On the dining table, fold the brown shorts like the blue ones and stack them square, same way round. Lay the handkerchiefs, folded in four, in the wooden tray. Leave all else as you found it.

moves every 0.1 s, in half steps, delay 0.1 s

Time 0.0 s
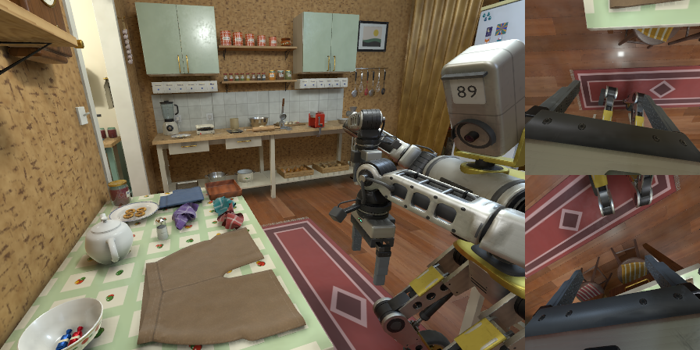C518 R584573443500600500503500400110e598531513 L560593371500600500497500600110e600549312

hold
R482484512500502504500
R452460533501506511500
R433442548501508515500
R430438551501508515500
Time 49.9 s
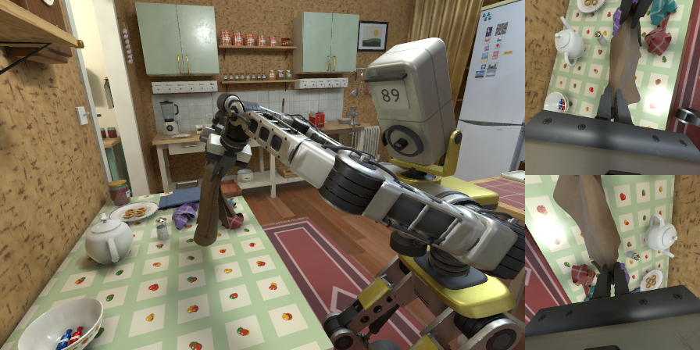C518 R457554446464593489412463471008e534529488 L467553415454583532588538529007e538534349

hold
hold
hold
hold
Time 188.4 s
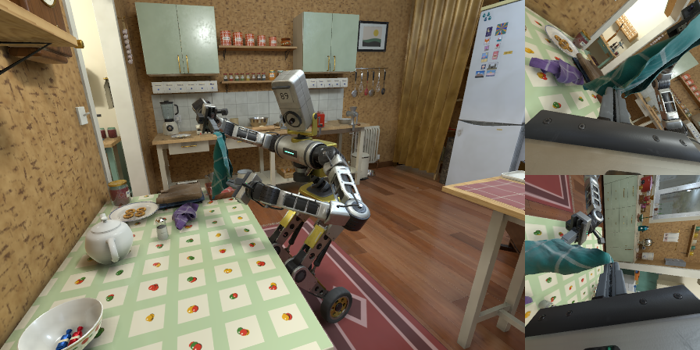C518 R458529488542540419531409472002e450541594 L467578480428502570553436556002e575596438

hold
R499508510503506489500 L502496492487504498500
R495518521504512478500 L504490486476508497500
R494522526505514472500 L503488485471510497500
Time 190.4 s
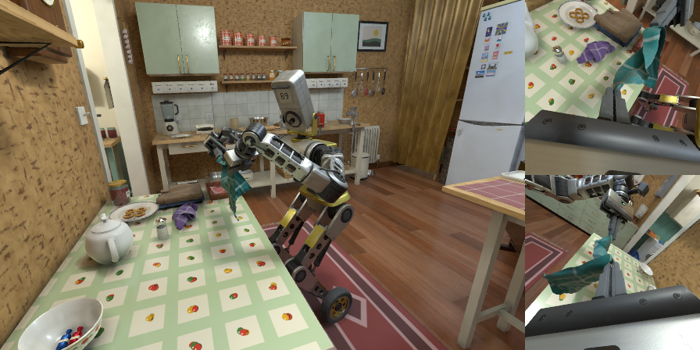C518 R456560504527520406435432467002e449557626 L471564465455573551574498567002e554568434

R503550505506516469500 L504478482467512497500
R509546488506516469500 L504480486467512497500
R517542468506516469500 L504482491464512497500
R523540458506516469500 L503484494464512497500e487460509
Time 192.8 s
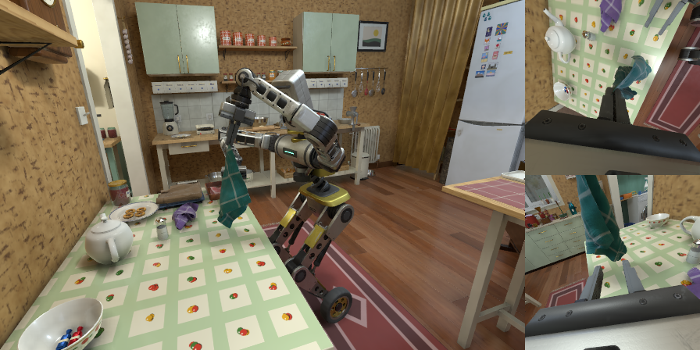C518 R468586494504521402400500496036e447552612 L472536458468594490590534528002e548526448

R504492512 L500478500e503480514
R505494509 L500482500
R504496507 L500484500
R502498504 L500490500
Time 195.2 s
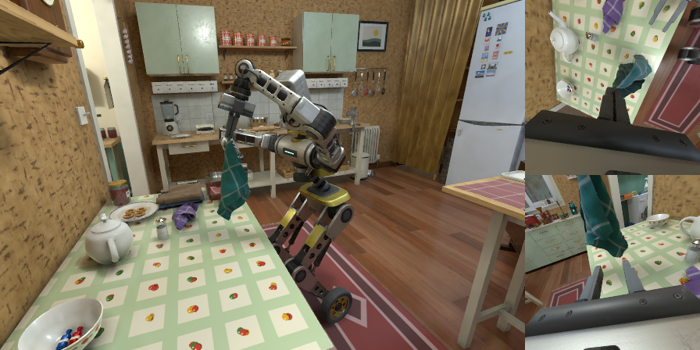C518 R469585496504521402400500496036e448550615 L472531458467594490590534528002e547522452

hold
hold
hold
hold
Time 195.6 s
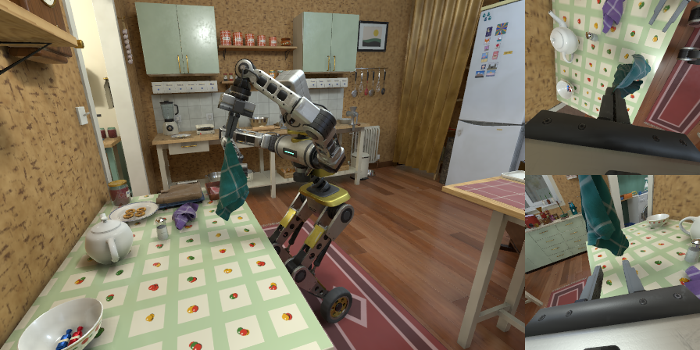C518 R469585496504521402400500496036e448550615 L472531458467594490590534528002e547522452

hold
hold
hold
hold
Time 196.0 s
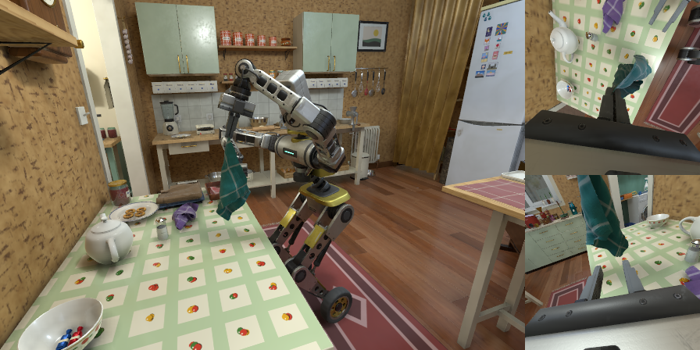C518 R469585496504521402400500496036e448550615 L472531458467594490590534528002e547522452

hold
hold
hold
hold
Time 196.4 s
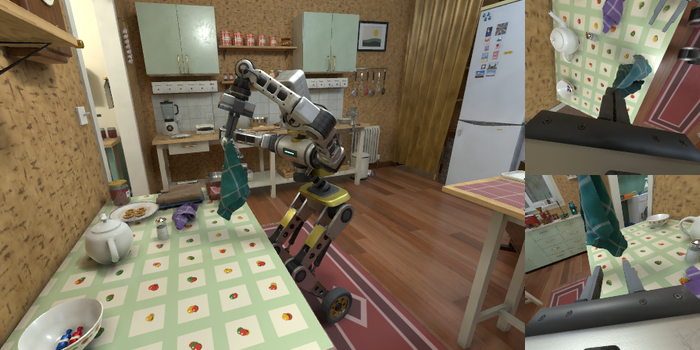C518 R469585496504521402400500496036e448550615 L472531458467594490590534528002e547522452

hold
hold
hold
hold
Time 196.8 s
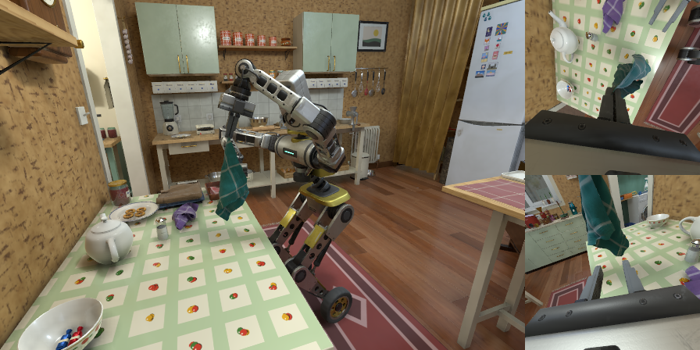C518 R469585496504521402400500496036e448550615 L472531458467594490590534528002e547522452

hold
hold
hold
hold
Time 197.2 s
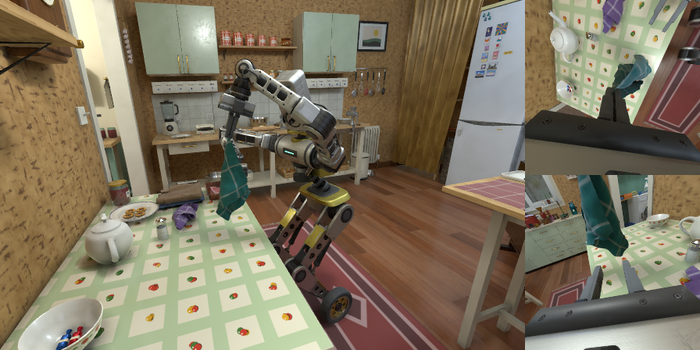C518 R469585496504521402400500496036e448550615 L472531458467594490590534528002e547522452

hold
hold
R501498497 L500500500500502500500
R504498495 L500500500500506500500
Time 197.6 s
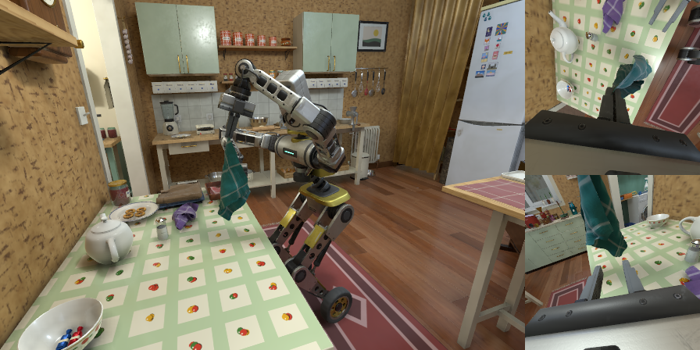C518 R469585496504521402400500496036e448550615 L472531458467594490590534528002e547522452

R504498495 L500500500500512500500
R504498495 L498502501500518500500
R503498494 L498502501500524500500
R505498493 L498502501500530500500
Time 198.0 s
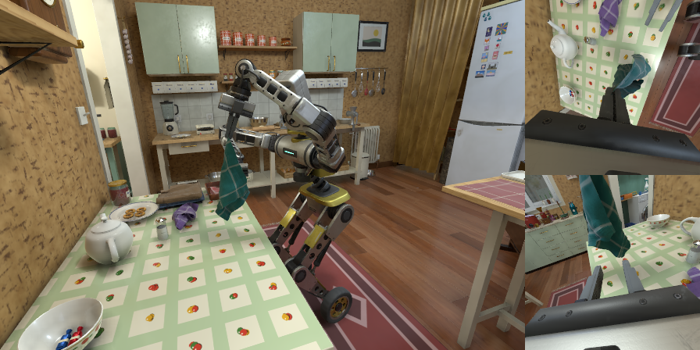C518 R470584495504521402400500496036e448549614 L472531458467594493592534518002e547522452

R506498494 L498502501500534500500
R504498495 L496502502500534500500
R504500495 L496502502500534500500
R503498494 L496502502500536500500
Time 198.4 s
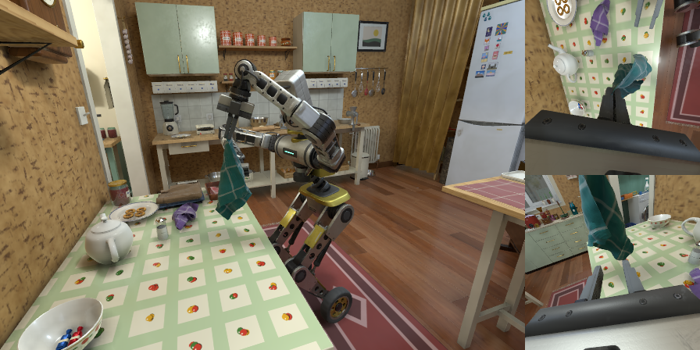C518 R471584494504521402400501496036e448548612 L472531458466594501594534496002e546524450

R503498494 L496502502500536500500
R504498495 L496502502501536502500e496502500
R504498495 L498502501500536500500
R506498494 L497502499500536500500
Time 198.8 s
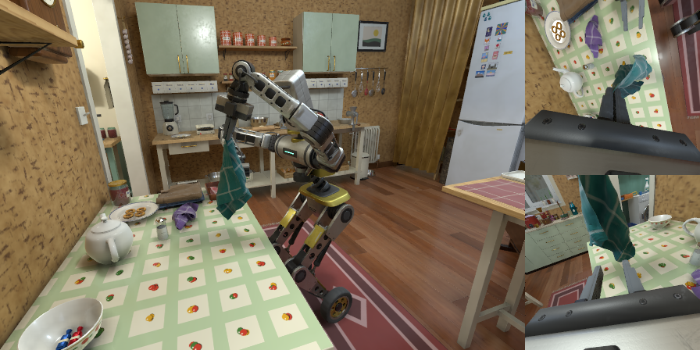C518 R472583493504521402400500496036e448548611 L471532459467594511589534471002e545526450

R503498494 L496502502500536500500
R504500495 L496502502500536500500
R504498495 L499502503500536500500
R506498494 L498502501500534500500
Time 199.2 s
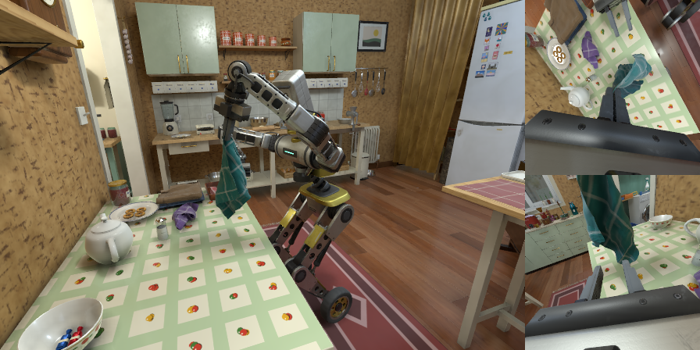C518 R473583492504521402400501496036e448547609 L471532459472594519578534448002e542527451

R503498494 L498502501500534500500
R503498494 L496502502500536500500e485494515
R504498495 L496504502500536500500e487486518
R504498495 L496502502500536500500e490480524
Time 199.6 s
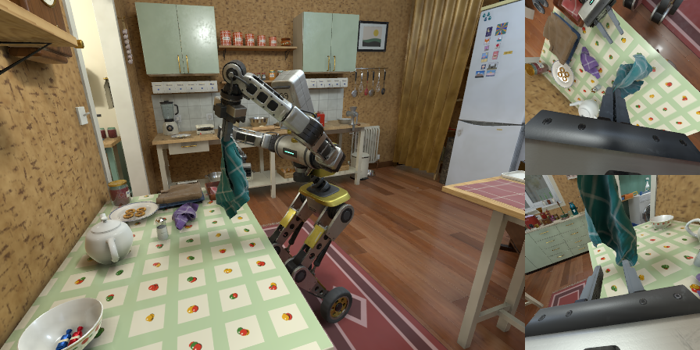C518 R474583490504521402400500496036e448547607 L470533459478594526562534430002e538527453

R504498495 L498502501498534501500e490474524
R505498493 L498500501498532501500e490474528
R506498494 L498500501500526500500e490476528
R504498495 L498500501500520500500e490480528
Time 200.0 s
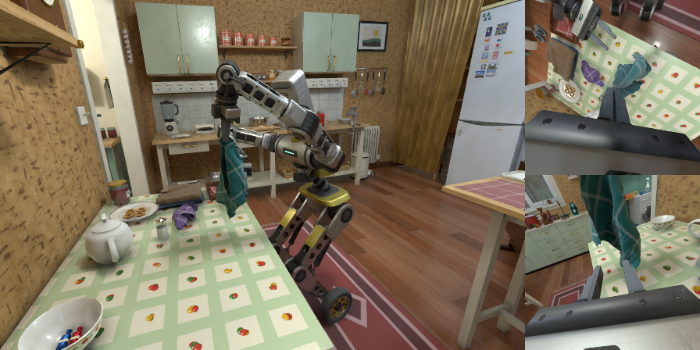C518 R475582489504521402400500496036e448546606 L470533460484594530544534417002e536522459

R504498495 L498500501500514500500
R503500494 L500500500501508502500e495490512
R503500496 L499500498500504500500
hold
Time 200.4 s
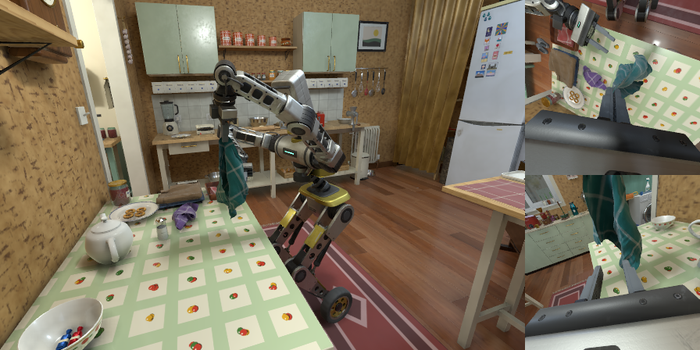C518 R476582488504521402400500496036e448545604 L469533460487594532536535413002e534519463

hold
hold
hold
hold
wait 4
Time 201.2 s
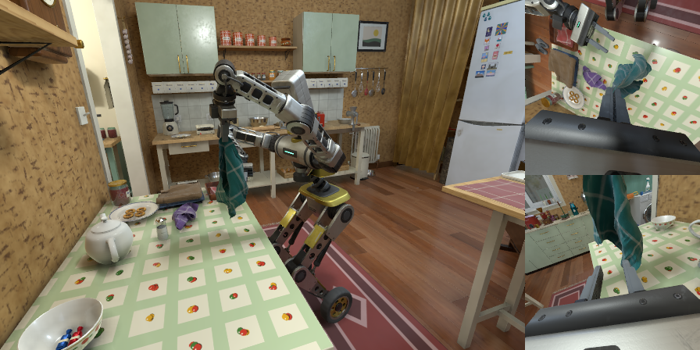C518 R476582488504521402400500496036e448545604 L469533460487594532536534413002e534519464

hold
hold
R506494478496484500500
R513490457493470499497
R513490448492464498500
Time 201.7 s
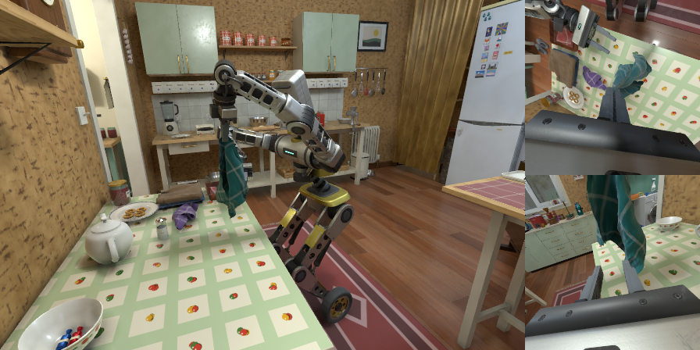C518 R477581485511519402401500489036e447547604 L469533460487594531536534413002e534519464

R514488449489464497500
R513488452489464497500
R512490455492466498500
R515496460495478498500
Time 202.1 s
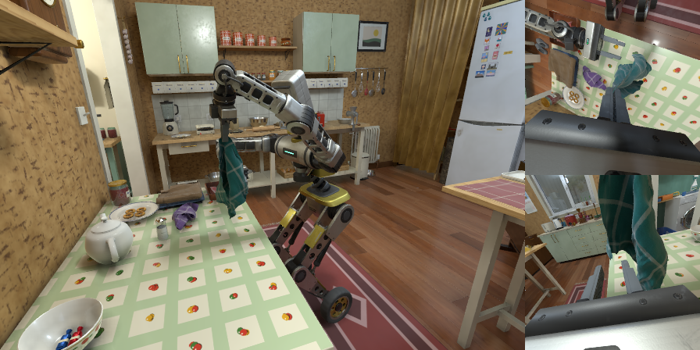C518 R479579474537512408407500463033e445564597 L469533460487594531536534413002e534519464

R517500464
R518502465
R518504465
R518506465
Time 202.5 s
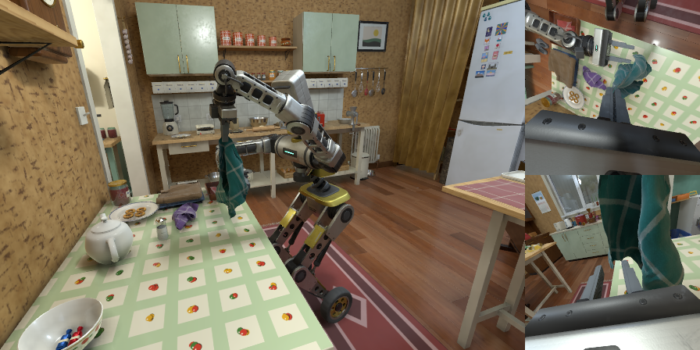C518 R483579466543511410410500457033e447571588 L469533460487594531536534413002e534519464

R517504468
R510502481
hold
R500500500
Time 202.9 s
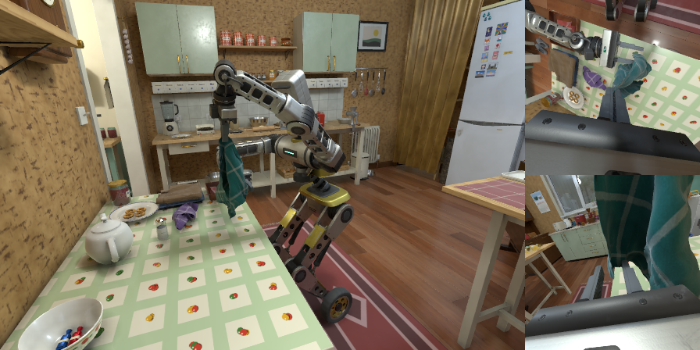C518 R485580461543511410410500457033e449571581 L469533460487594532536534413002e534519464

R500500500500500500485
hold
hold
hold
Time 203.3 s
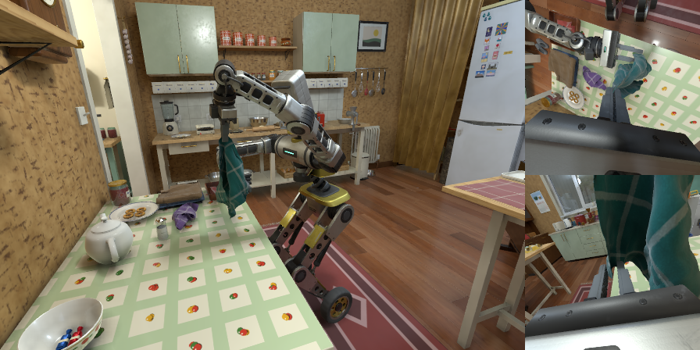C518 R485580461543511410410500457018e449571581 L469533460487594532536534413002e534519464

R500500500500500500491
hold
R500500500500500500495
hold
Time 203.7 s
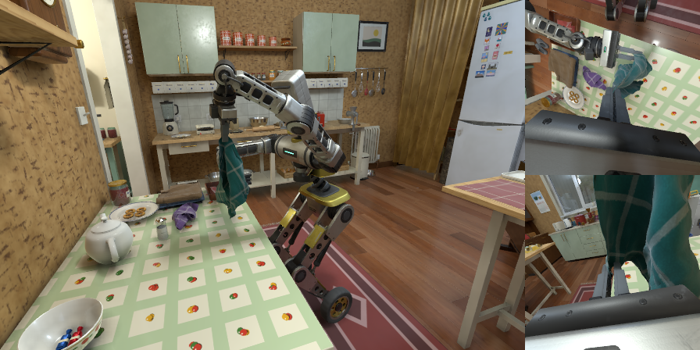C518 R485580461543511410410500457002e449571581 L469533460487594532536534413002e534519464

hold
hold
hold
hold
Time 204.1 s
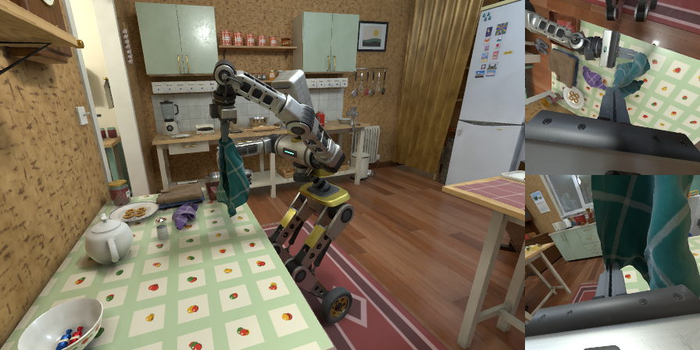C518 R485580461543511410410500457002e449571581 L469533460487594532536534413002e534519464

hold
hold
hold
hold
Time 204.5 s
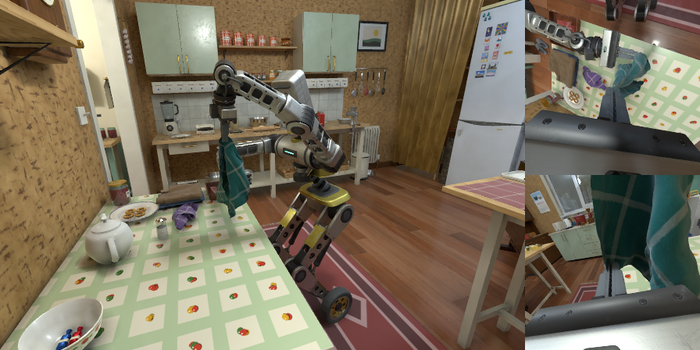C518 R485580461543511410410500457002e449571581 L469533460487594532536534413002e534519464

hold
hold
hold
hold
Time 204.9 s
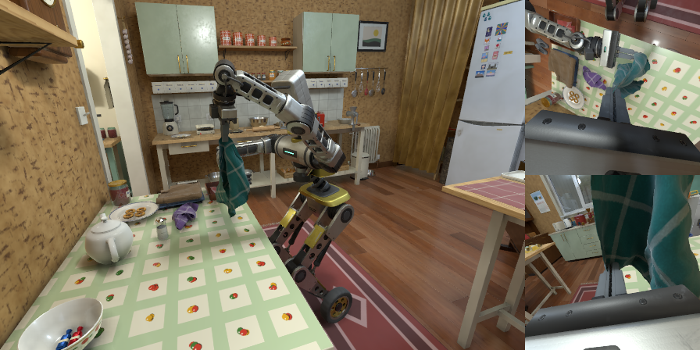C518 R485580461543511410410500457002e449571581 L469533460487594532536534413002e534519464

hold
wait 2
R491498514508502507500 L503504496502486499500
R485494526516504512500 L505506493504474498500
R481492533521504514500 L509504491504468498500
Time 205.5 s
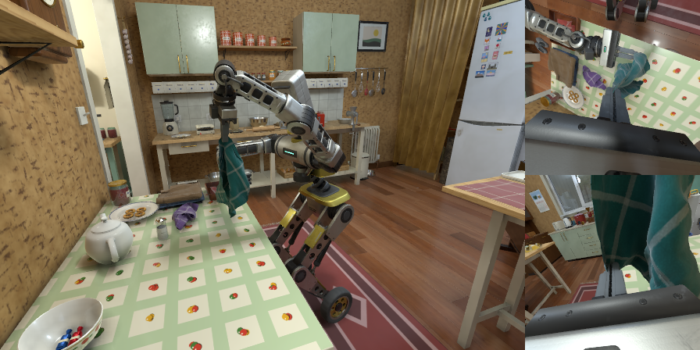C518 R485580462542513410409500458002e448568582 L469533459487594531539534415002e535519463

R481496533522504515500 L507504492503468496500
R480494534522504515500 L506506490503466496500
R481494535521504514500 L508506489504466495500
R480494534521504514500 L508504489504466495500e527492492
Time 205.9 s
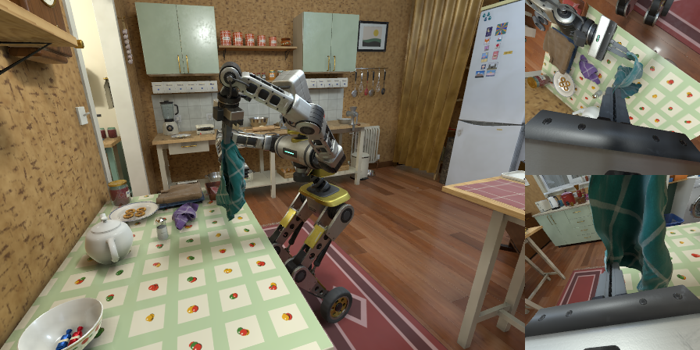C518 R481578469537531412408496460002e449548587 L471535457481594530559535427002e542518459

R481492533522504515500 L508506489503468496500
R483486532522506515500 L509510488503468496500
R484480529522506515500 L513514486504466498500
R485474526522504515500 L513514486505466497500
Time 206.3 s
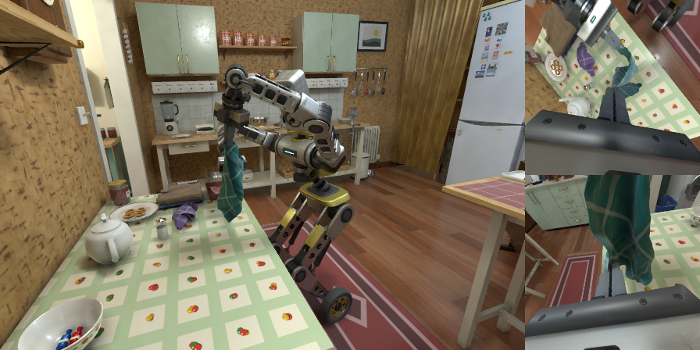C518 R477576476530548417407493463002e455531591 L472536455477594527576534445002e548517456

R483472527522504515500 L513514486504468495500e527508483
R484474529522506515500 L513514486503468496500e525508484
R484474529522506515500 L515514485503466496500
R486472528522504515500 L515514485503466496500
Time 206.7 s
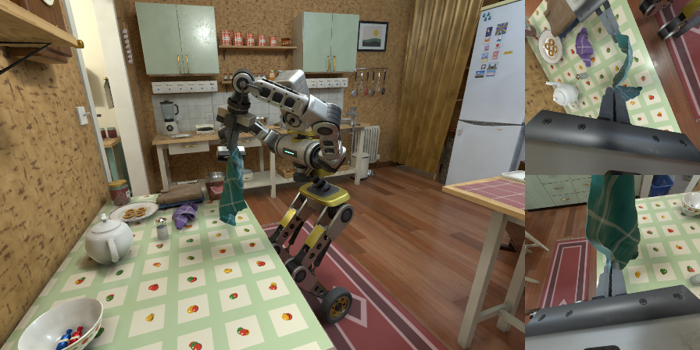C518 R473571482521563425407489465002e464517593 L475539452473593523588534466002e554518452

R485472526523504517500 L514516488504468495500
R488472520523504517500 L515518490504468495500
R491468514526506518500 L517518493503466496500e528510485
R494466510526506518500 L516518496503466496500
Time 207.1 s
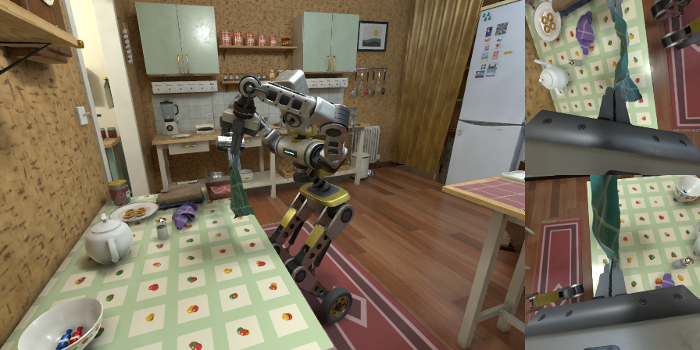C518 R471565488510577437408484465002e474508593 L478543449471594519594532490002e560519450

R495466507527506520500e541478471 L516520496504466495500
R494466510526504518500e530490470 L517520498504466495500
R494466510526504518500e525494471 L517520498503466496500
R494464510526506518500e521498468 L518520495503466496500e522516486
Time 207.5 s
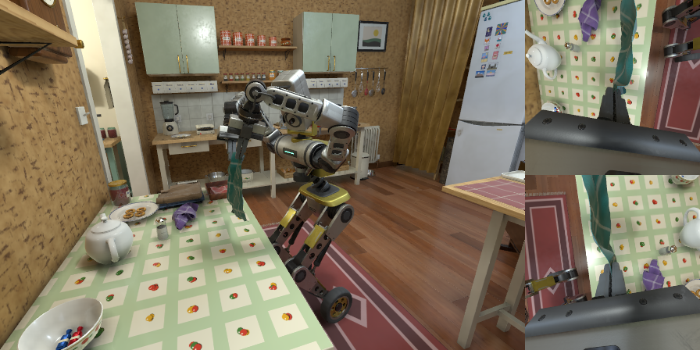C518 R469557490497588453409479465002e482503587 L482547448469594514595529514002e566520447

R493466508526506518500e518500465 L516518496504468495500
R496480505516504512500 L510514497504480498500
hold
R499500503500500500500
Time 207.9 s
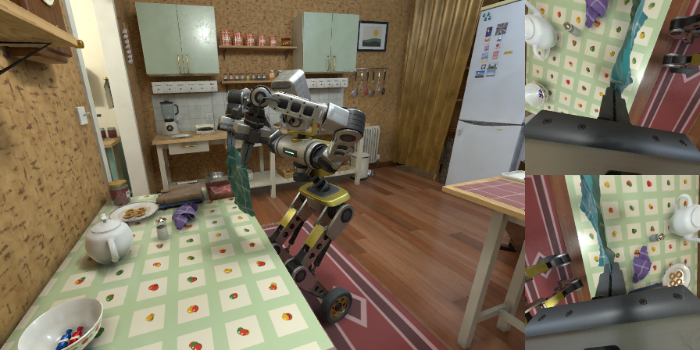C518 R468551492485594468410474465002e486503581 L485551447469595509590526535002e570523445

L500500500499500498500
hold
hold
hold
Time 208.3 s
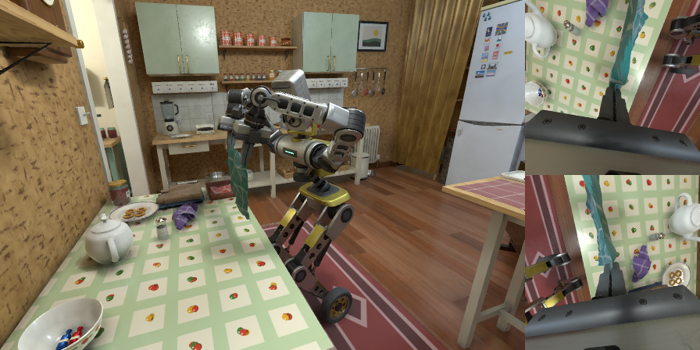C518 R468551492485594469410474465002e486503581 L485551448470595509590526535002e570523445

hold
hold
hold
hold
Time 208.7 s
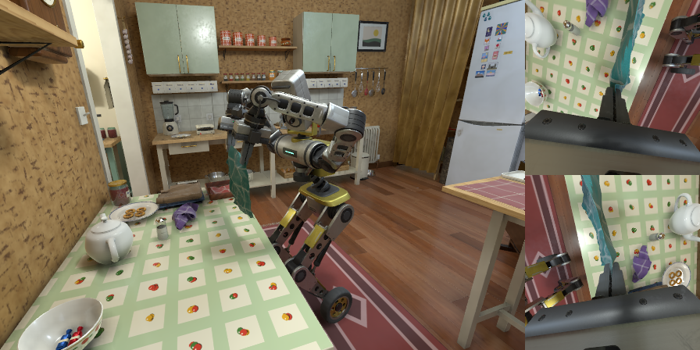C518 R468551492485594469410474465002e486503581 L485551448470595509590526535002e570523445

hold
hold
hold
hold
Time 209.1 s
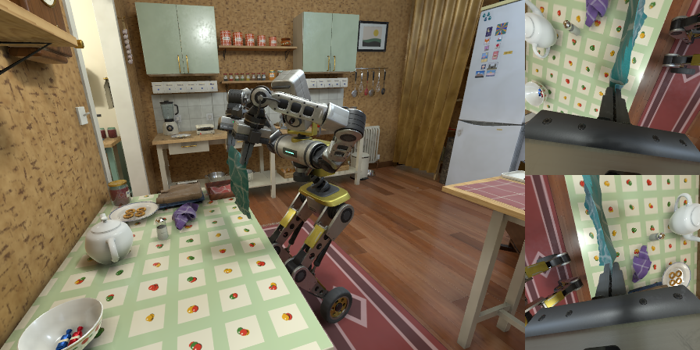C518 R468551492485594469410474465002e486503581 L485551448470595509590526535002e570523445

hold
hold
hold
hold
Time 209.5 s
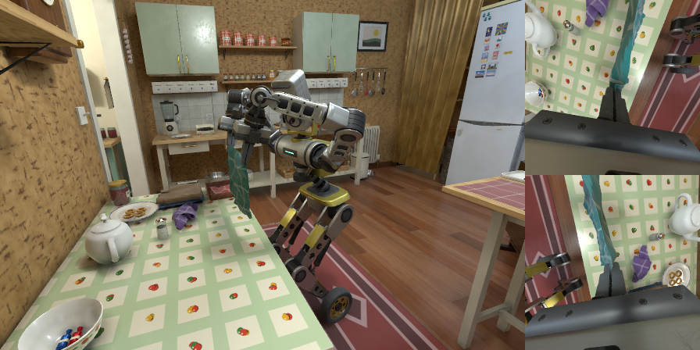C518 R468551492485594468410474465002e486503581 L485551448470595509590526535002e570523445

hold
hold
R503502501 L503500501
R519510510 L522508506
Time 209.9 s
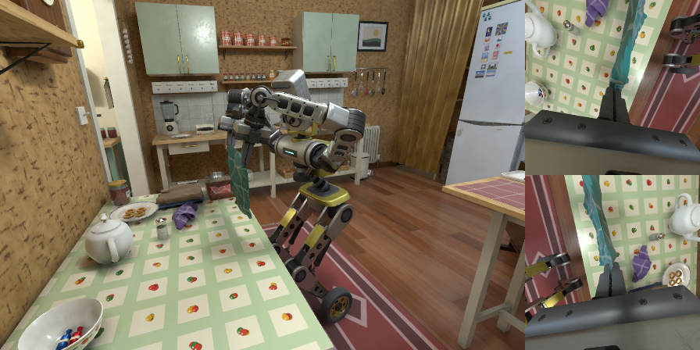C518 R468551492485594468410474465002e486503581 L485551448470595509590526535002e570523445

R537518523503502501500e505492522 L543518516501500502500
R547520529e502492524 L553522519503500501500e550536480
R546522527504500503500e505490522 L553524519e546540480
R545524528e513488520 L552524520502500499500
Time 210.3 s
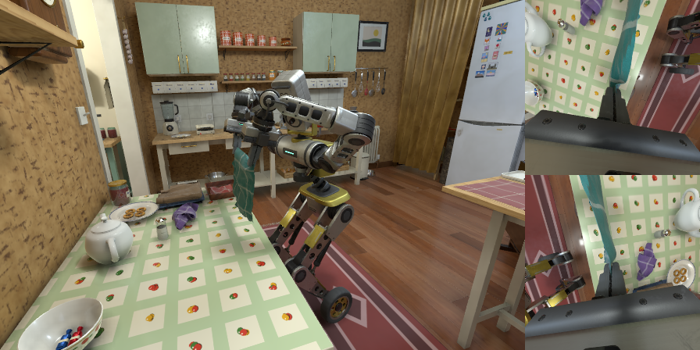C518 R475554496485594470410474465002e487501584 L492554450469595509590526535002e577527443

R546524527503502501500e508492519 L552524520
R545528524504502498500e495500512 L548530517502500499500
R539536518503500496500 L543536516503500496500
R538540516502500495500 L540540515503500494500
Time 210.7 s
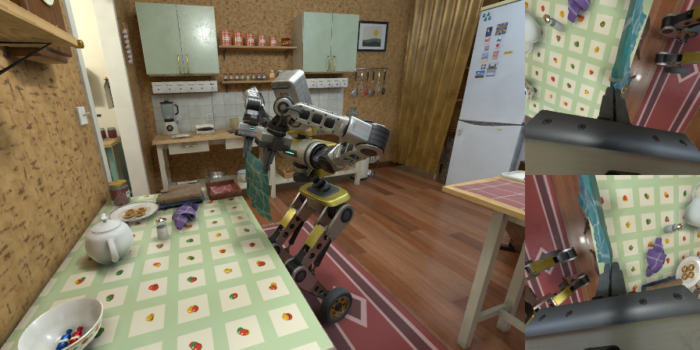C518 R485559501484595472410474465002e488500588 L503559454469594510590526535002e587534440

R541538517502500495500 L539538518502500495500e524540489
R541538517 L539538518502500495500
R538540516503500496500 L537540514502500495500
R524546510502500495500 L524548507502500495500
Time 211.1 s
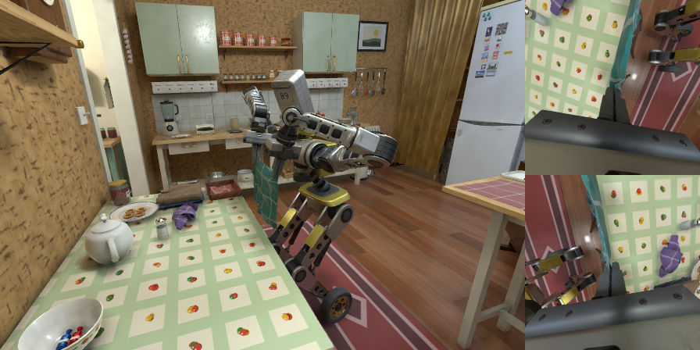C518 R493568504487595473409478465002e489499589 L512568457472595511591522536002e592542438

R506554503502500495500 L508554502503500496500
R498560501502500495500 L500558500502500495500
R496556497503500496500 L495556498502500495500
R474538489503500496500 L474540489
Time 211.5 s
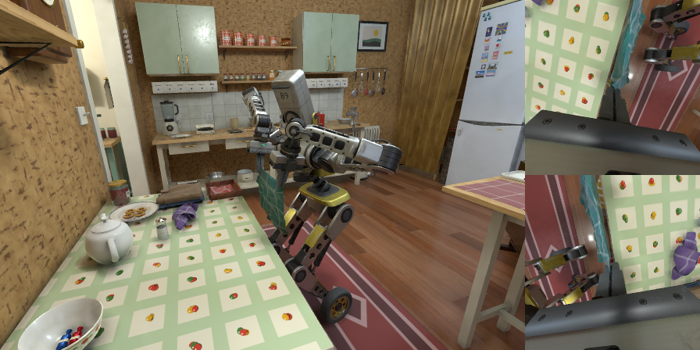C518 R496579506491596474408482465002e487500586 L515579458475596513591519536002e595548437

R451522481 L453522480501500497500
R438512477501500497500e468524488 L439512476503500496500e449462498
R437510475501500497500e470524487 L437510475
R438510474501500497500 L437510472499500498500
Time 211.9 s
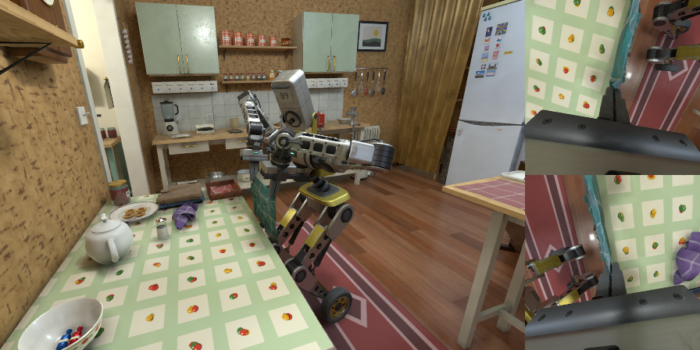C518 R487585502493597475408484464002e482505582 L506585455479597514592515536002e588545436

R440512473 L440512473501500497500
R444516476 L445514478
R448518480500500500500 L450516479
R451518481 L451518481
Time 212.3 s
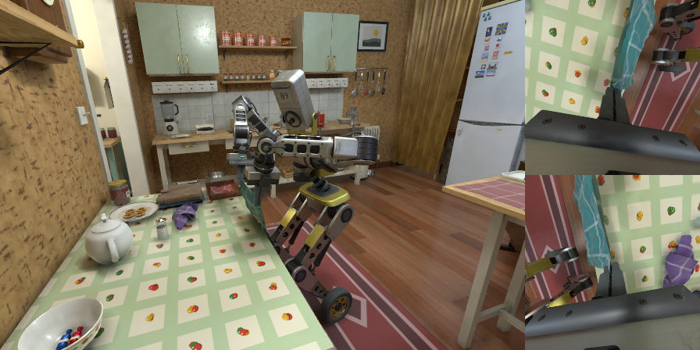C518 R475588497494597476408486464002e475511579 L493588450480597515592513536002e576540436

R451518481 L450518479
R453518480 L450520479e455494506
R453518480 L453520480e454494507
R451520481 L453518480
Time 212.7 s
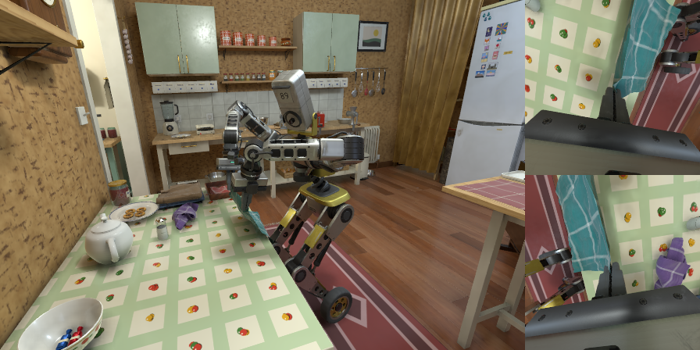C518 R464592493495597476408486464002e470517575 L483592446480597515592513536002e566539437

R450522479 L453520480
R450528479 L450528479
R450534479 L447534478
R447536478 L447538478
